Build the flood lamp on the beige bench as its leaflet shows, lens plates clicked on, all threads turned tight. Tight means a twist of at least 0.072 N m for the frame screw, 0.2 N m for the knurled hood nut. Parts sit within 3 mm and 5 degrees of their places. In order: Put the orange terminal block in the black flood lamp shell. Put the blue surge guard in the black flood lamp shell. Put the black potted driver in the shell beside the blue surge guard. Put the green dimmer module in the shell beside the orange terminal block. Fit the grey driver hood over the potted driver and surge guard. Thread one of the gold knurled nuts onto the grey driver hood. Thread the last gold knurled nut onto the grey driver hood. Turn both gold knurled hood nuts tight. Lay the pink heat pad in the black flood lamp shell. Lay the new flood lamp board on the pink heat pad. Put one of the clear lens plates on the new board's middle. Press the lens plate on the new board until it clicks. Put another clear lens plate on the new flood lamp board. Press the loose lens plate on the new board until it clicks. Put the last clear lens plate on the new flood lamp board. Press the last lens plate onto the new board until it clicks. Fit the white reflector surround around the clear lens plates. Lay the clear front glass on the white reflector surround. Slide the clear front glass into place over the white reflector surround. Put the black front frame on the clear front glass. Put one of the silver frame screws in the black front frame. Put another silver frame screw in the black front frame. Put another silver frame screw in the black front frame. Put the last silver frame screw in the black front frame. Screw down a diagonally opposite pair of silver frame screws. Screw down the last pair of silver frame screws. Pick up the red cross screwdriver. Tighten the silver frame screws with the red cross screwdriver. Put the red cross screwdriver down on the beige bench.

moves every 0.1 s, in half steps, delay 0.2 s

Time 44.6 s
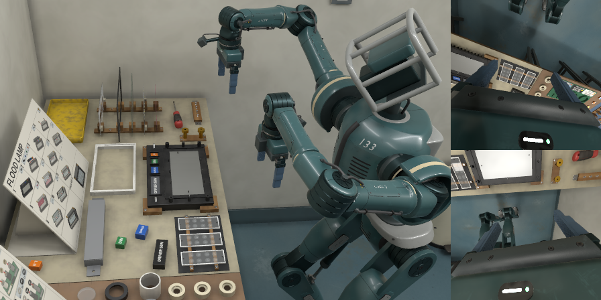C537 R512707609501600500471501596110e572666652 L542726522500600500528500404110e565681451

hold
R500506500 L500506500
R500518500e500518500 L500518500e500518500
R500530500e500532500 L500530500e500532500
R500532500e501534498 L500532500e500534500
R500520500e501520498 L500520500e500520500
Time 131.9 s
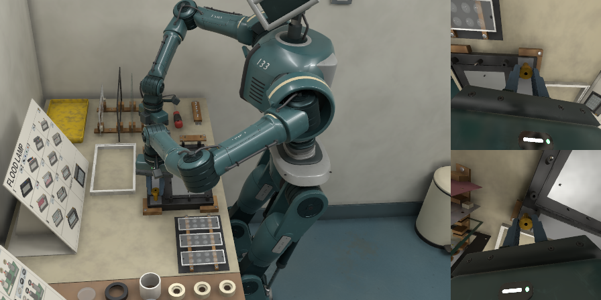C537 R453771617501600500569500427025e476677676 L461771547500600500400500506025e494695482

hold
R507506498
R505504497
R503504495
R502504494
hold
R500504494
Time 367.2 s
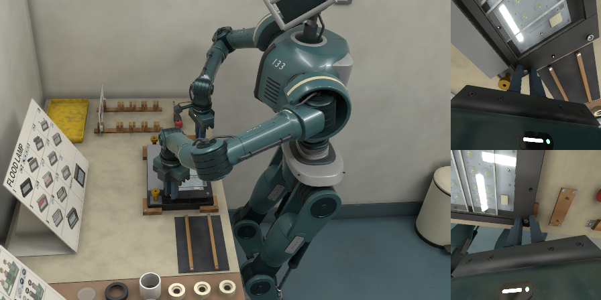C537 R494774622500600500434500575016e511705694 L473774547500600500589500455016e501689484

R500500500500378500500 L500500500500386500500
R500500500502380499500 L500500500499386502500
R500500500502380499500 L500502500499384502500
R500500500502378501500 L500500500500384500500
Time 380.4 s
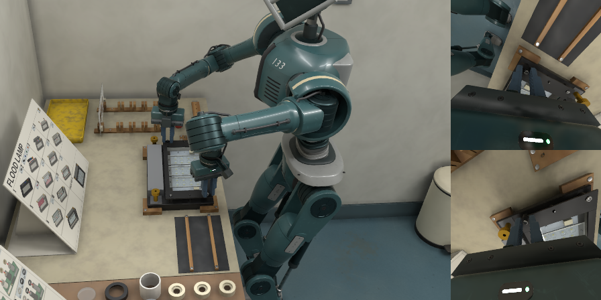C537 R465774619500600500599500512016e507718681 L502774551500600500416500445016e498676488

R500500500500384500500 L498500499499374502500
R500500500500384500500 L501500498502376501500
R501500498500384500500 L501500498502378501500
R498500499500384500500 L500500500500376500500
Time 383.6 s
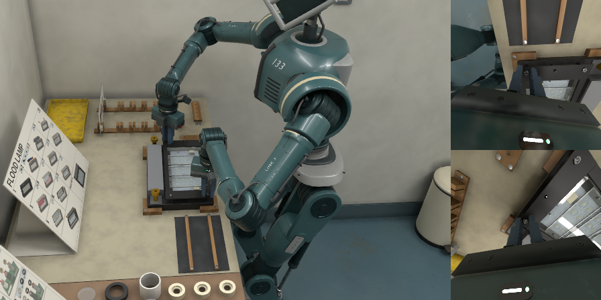C537 R465774618500600500584500445009e495694683 L502774550500600500401500515011e524722478

R500500500500508500500 L504502501500508500500
R500500500500546500500 L504500501500550500500
R500500500500588500500 L504500501499596498500
R500500500500612500500 L504500501499620498500
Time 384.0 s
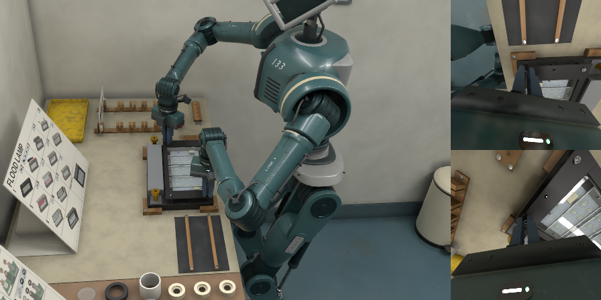C537 R465774618500600500576500435008e495694683 L502774550499600500404499528008e524721478

R500500500498616499500 L504500501499624498500
R502500501498614499500 L504500501499626498500e470460494
R502500501498614499500 L506500500499626498500
R502500501500616500500e504508501 L506500500499626498500
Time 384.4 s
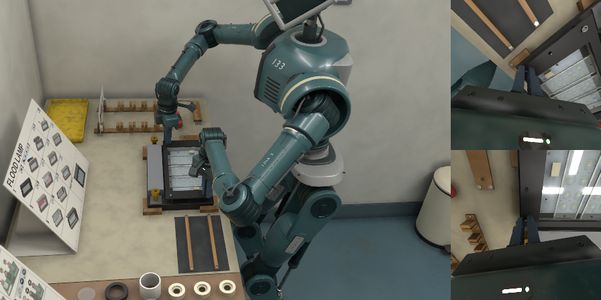C537 R465774618500600500516500401008e497698684 L502774551499600500449500586008e518714477

R502500501500616500500 L507500498499626498500
R502500501500616500500 L507500498499626498500
R502500501500616500500 L507500498497626497500
R502500501500616500500 L505500495496626499500e474460506
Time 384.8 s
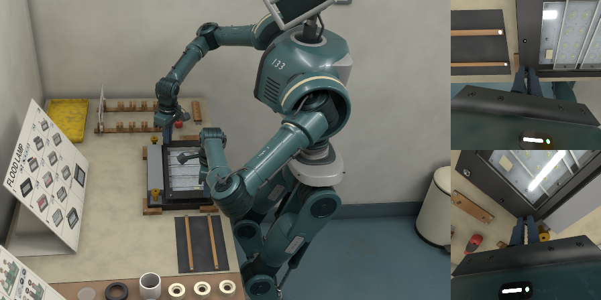C537 R465774618500600500431500428008e498700684 L502774551499600501545499590008e513707477

R500500500498614499500 L505500495496626499500
R500500500498614499500 L505500495496626499500
R500500500500616500500e506512500 L503500495496624499500
R500500500500616500500 L503500495498624499500
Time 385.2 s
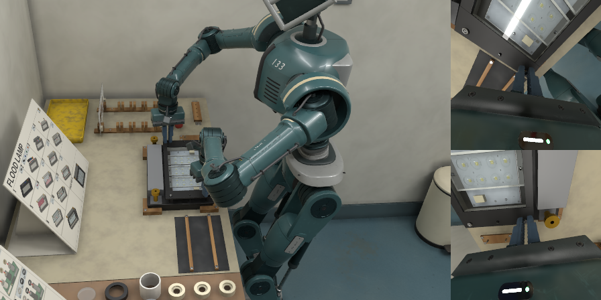C537 R465774618500600500400500502008e500704684 L502774551500600501598500521008e509699478

R500500500500616500500 L502500494498626499500
R500500500500614500500 L502500494498626499500e480460513
R500500500500614500500 L501500496498626499500
R500500500499616502500 L499500496498626501500
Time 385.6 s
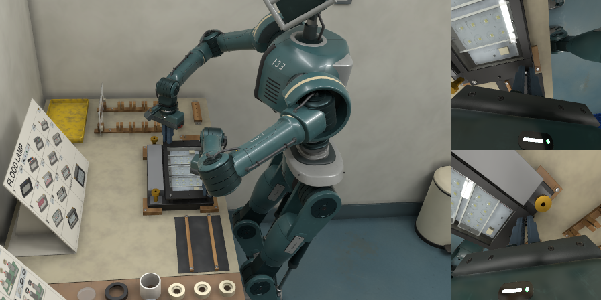C537 R465774618500600500427500568008e501707683 L502774551500600501585501447008e505692480

R499500502499616502500e508512500 L499500498498624501500
R499500502498616499500 L499500498498624501500
R499500502498616499500 L498500499498626499500e480456522
R499500502500616500500 L498500499498626499500
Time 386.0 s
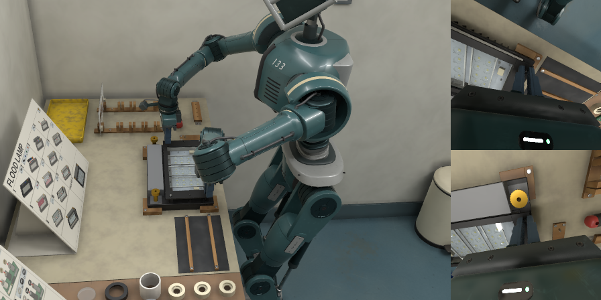C537 R465774618500600500500500600008e503710683 L503774551500600500512500401008e501685483

R499500502500616500500 L498500501499624502500
R499500502500614500500 L498500501499624502500
R501500502500616500500 L499500502500618500500
R501500502500616500500 L499500504500576500500
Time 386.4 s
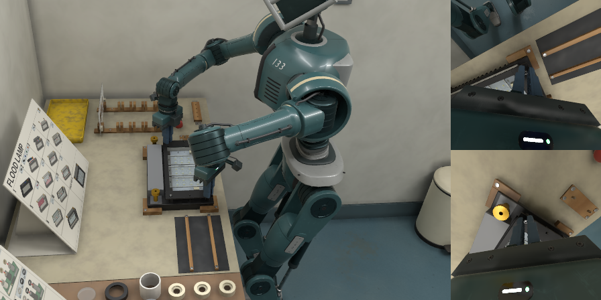C537 R465774618500600500574500567008e506715682 L502774550500600500430500428008e498677487

R501500502500608500500e510518494
R501500502500570500500
hold
R501500502502504501500
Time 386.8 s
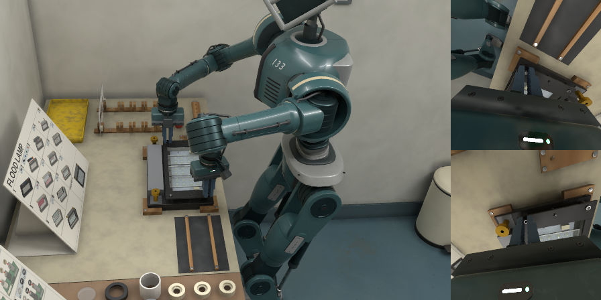C537 R465774618500600500600500496008e508719680 L502774550500600500406500465008e497674489

hold
hold
L500500500500500500500
hold
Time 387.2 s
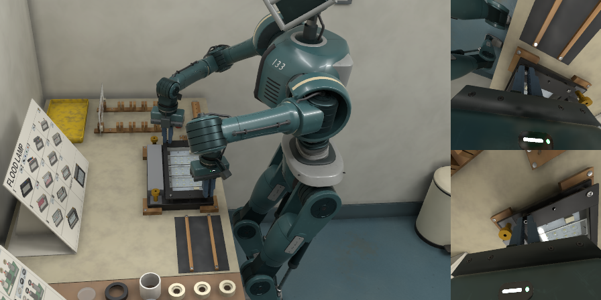C537 R465774618500600500600500490008e508719680 L502774550501600500406501466008e497674489

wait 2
R501500502500498500510 L500500500500500500510
R501500502500498500508 L500500500500500500508
hold
R500500500
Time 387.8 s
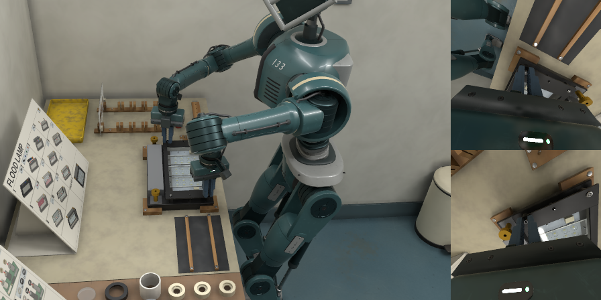C537 R465774618500600500600500491017e508719680 L502774550501600500406500466016e497674489

R500500500500496500500 L500500500500496500500
R500500500500462500500 L499500502499460502500
R500500500500420500500 L501500504499414502500
R498498499502392501500 L501500502500384500500
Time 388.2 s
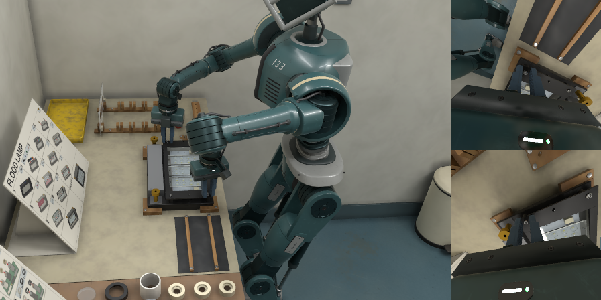C537 R465774618500600500600500494016e508719681 L502774550500600500407500463016e497675489

R501500498502384499500 L500500500502376501500
R501500498501384498500 L500500500502376501500
R500500500500386500500e487474509 L500500500500376500500
R499498502500384500500 L500500500500374500500
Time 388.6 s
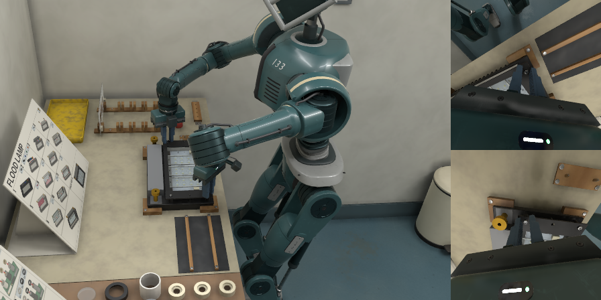C537 R465774618500600500577500564016e505715682 L502774550500600500463500407016e500683484

R500500500500384500500 L500500500499376502500
R501500498501386498500 L501500498499376502500e514528485
R500500500502386501500 L500500500502376501500
R498500501500384500500 L500500500502376501500
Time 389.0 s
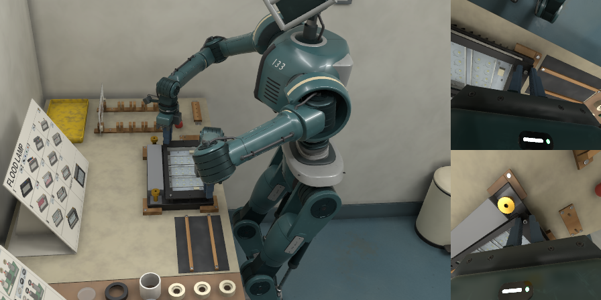C537 R465774618500600500494500600016e503710683 L502774551500600499559500419016e504690481

R500500500500384500500 L500502500502376501500
R500500500502384499500e487478501 L500500500499376502500
R501500498502384501500 L501500498500376500500
R500500500500384500500 L500500500500376500500
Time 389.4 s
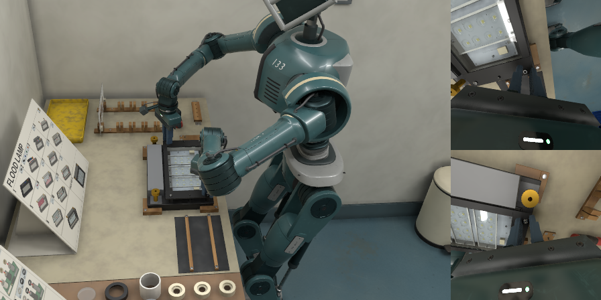C537 R465774618500600500430500571016e501706684 L502774551500600500599500483016e508698478

R500500500500384500500 L500502500499376502500
R500498500500384500500 L500502500499376502500e517530496
R500500500502384501500 L501500498502376501500
R500500500502384501500 L498500499501376502500
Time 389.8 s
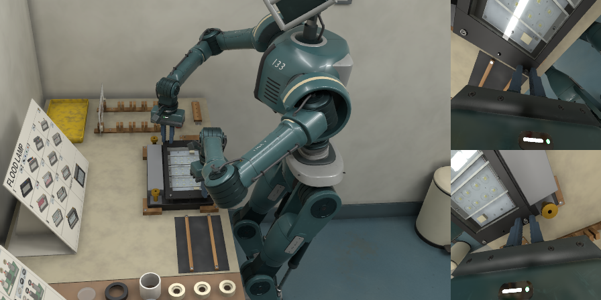C537 R465774618500600500400500496016e500703684 L502774551500600500575500566016e512705477

R500500500502384501500e488480497 L500502500500376500500
R500500500500384500500 L499500502500376500500
R500500500500386500500 L500500500499376502500
R500500500502386501500 L500502500499376502500
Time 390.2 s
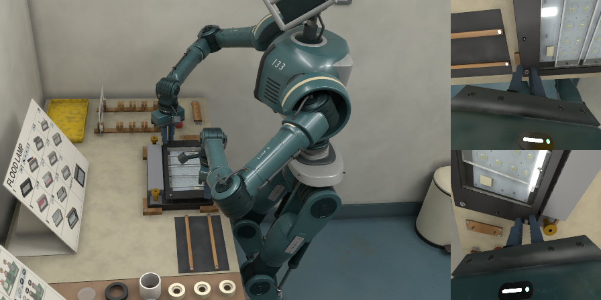C537 R465774618500600500444500417016e498699684 L502774551500600500485500599016e517712477

R500498500502384501500 L502500501502376501500e524532504
R501500498501384498500 L500500500502376501500
R500500500501384498500 L500500500499378502500
R500500500500384500500 L500502500500414500500
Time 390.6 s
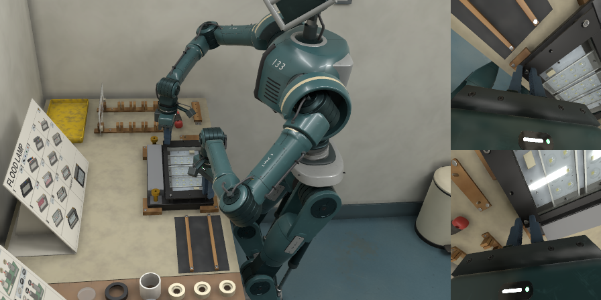C537 R465774618500600500512500401016e496697684 L502774551500600501420500560016e522719477

R500500500500386500500e492482498 L500500500500462500500
R500500500500422500500
R498500499500466500500
R500500500
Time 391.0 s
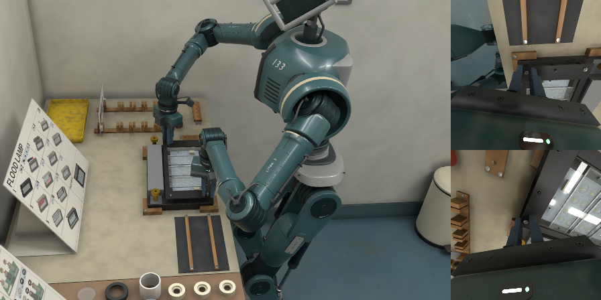C537 R465774619501600500580500440016e495694683 L502774551500600500401500514016e525722478

hold
R500500500500500500484 L500500500500502500484
R500500500
hold
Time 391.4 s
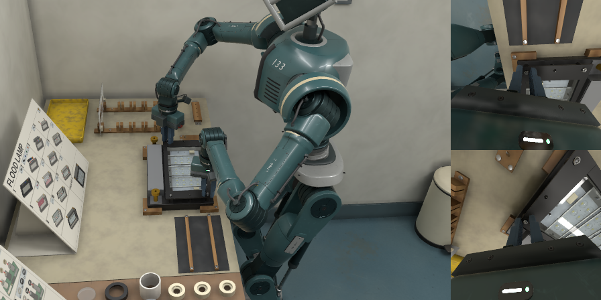C537 R465774618501600500584499445016e495694683 L502774551500600500401500515016e525722478

hold
R500500500500504500500 L502502501500502500500
R500500500500538500500 L502500501500540500500
R500500500500580500500 L502500501499588498500
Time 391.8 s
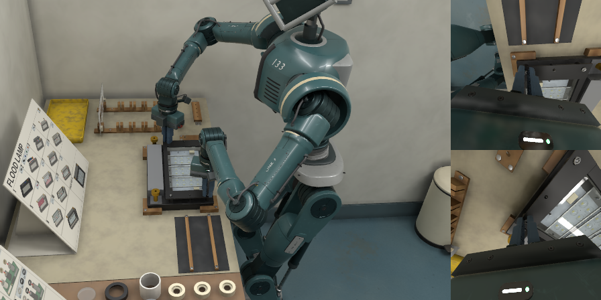C537 R465774618500600500584500445008e495694683 L502774551500600500401500516008e525722478

R500500500500608500500 L504500501499616498500
R500500500500614500500 L504500501499624498500e471460492
R500500500499616502500 L504500499501626498500
R500500500499616502500 L504500499499626498500
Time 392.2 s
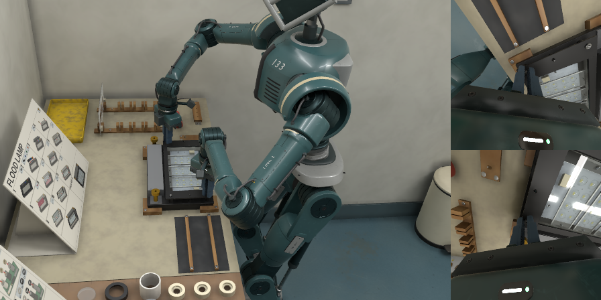C537 R465774618501600500540500408008e496697683 L502774551499600500428500569008e520716477

R500500500500616500500e504510501 L504500499499624498500
R500500500498616499500 L504500499499626498500
R500500500498616499500 L505500497499626498500e475460500
R499500502500616500500 L505500497498626499500
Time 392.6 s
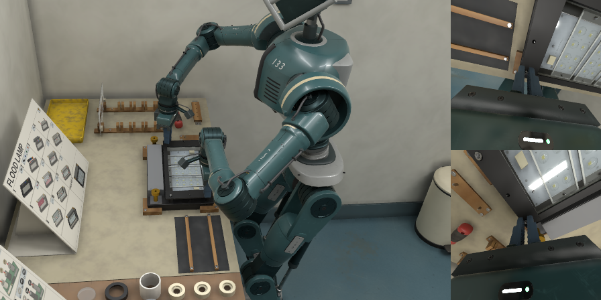C537 R465774618500600500460500408008e497699684 L502774551500600500508500600008e515709477

R499500502500616500500 L505500497498626499500
R499500502500616500500 L505500495496624499500
R499500502500616500500 L505500495496626499500e475462508
R499500502500614500500 L503500495496626499500
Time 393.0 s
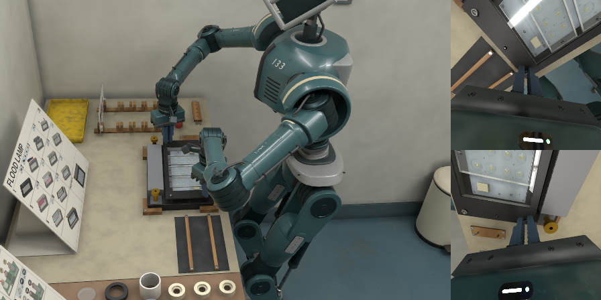C537 R465774618500600500405500468008e499703684 L502774551500600501583500556008e511702477

R499500502500614500500e506512500 L503500495498626499500
R501500502500616500500 L502500494498624499500
R501500502500616500500 L501500496498624499500
R501500502500616500500 L501500496496624499500e478460515
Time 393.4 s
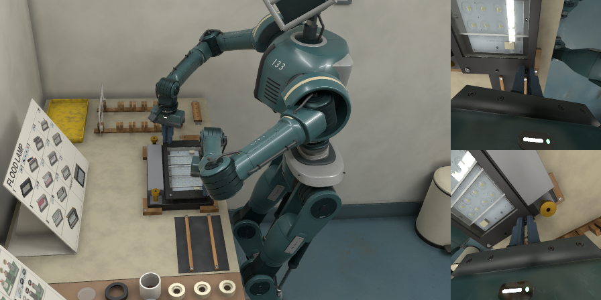C537 R465774618500600500412500548008e501706683 L502774551500600501596501470008e506695479

R501500502500616500500 L501500496498626501500
R501500502500616500500e507514498 L499500498498626501500
R501500502500616500500 L499500498498624499500
R501500502498616499500 L499500498498624499500
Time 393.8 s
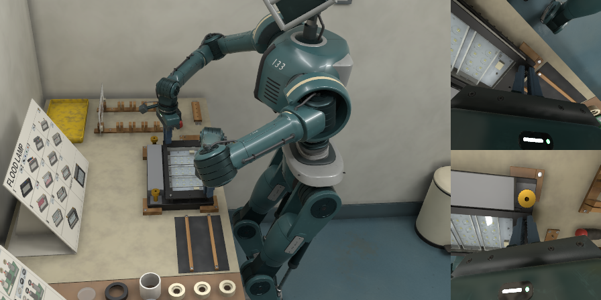C537 R465774618500600500476500597008e503710683 L502774551500600501537501407008e502687482

R501500502498616499500 L498500499498624501500e482460522
R501500502500614500500 L498500499499624502500
R501500502500616500500 L499500502500626500500
R501500502500616500500e510518494 L499500502500622500500
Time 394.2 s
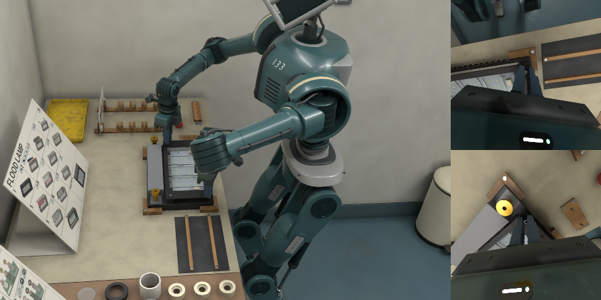C537 R465774618500600500563500577008e505714682 L502774550500600500442500418008e499679486

R501500502500616500500 L499500502499584502500
R501500502500612500500 L501500502499538502500
R501500502500578500500
R501500502500534500500
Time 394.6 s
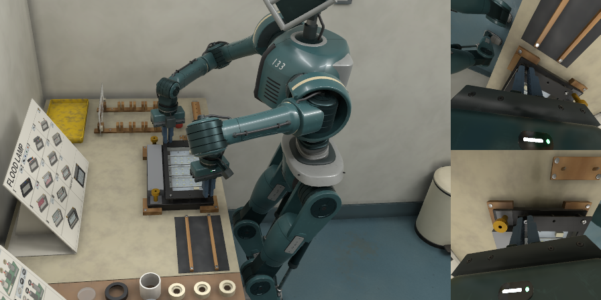C537 R465774618500600500599500516008e507718681 L502774550500600500407500465008e497675489

hold
hold
R501500502500498500510 L501500504500500500510
R501500502500498500508 L501500504500500500508
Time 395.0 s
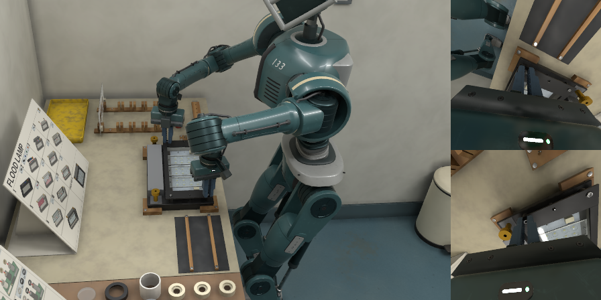C537 R465774618500600500600500491008e508719680 L502774550500600500406500466008e497675489

hold
hold
R501500498500496500500 L501500498500496500500
R501498498500464500500 L501500498500458500500
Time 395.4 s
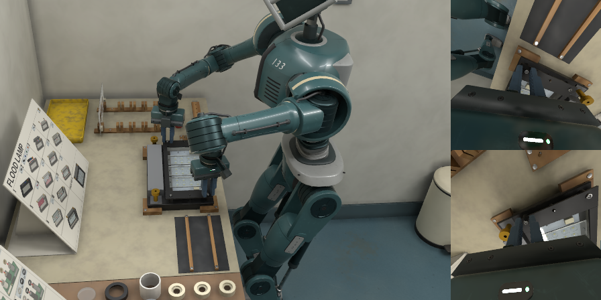C537 R465774619500600500600500491016e508719680 L502774551500600500406500466016e497675490

R500498500500420500500 L500500500500412500500
R498500499502392501500e483474508 L500500500502384501500
R498500499502384501500 L498500499502376501500
R500500500501384498500 L500500500500376500500e513532481
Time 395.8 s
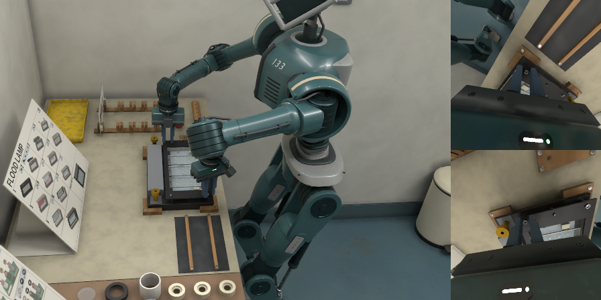C537 R465774619500600500596500528016e507716681 L502774551500600500427500432016e499679486

R500500500501384498500 L500500500500376500500
R500500500500384500500 L500500500499376502500
R500500500500384500500 L501500498501374502500
R500498500500384500500 L501500498502376501500
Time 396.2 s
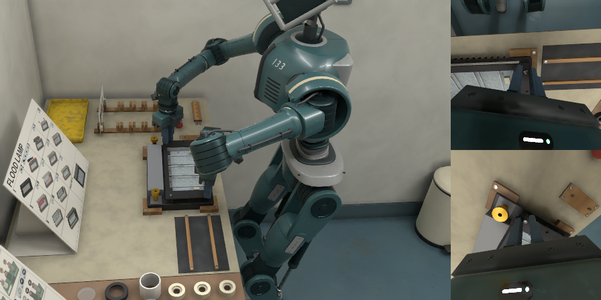C537 R465774618500600500535500594016e504712683 L502774551500600500518500402016e502686482

R500500500502386501500e487478503 L500500500502376501500e516532488
R500500500502384501500 L500502500500376500500
R500500500502384499500 L500500500500376500500
R500498500501384498500 L500500500500376500500
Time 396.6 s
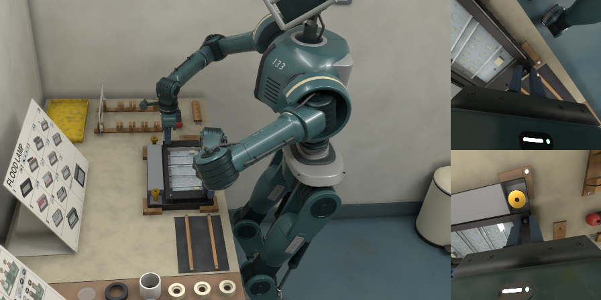C537 R465774618500600500464500593016e502708684 L502774551500600500582500443016e506694479

R501500498500386500500 L500500500501378502500
R500500500500386500500 L500502500499376502500
R500500500502384501500e490480499 L500500500500376500500e518530494
R498500499502384501500 L500500500500376500500
